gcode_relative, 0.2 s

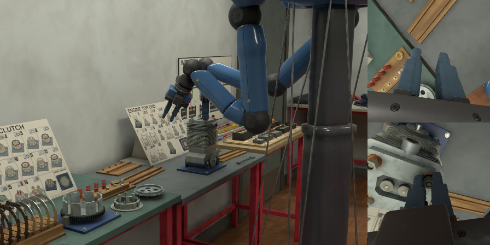R 501 159 1032, 0 0 -100, -93 38 0, 12. L 364 390 1066, 44 27 -85, -28 -86 -42, 22. Base. Camera -1344 1064 1349, 90 -39 -17, -40 -92 0

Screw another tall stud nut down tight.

T1 G91 G1 X0.4 Y-0.2 Z0.0 A0.0 B0.0 C0.0 S27.3
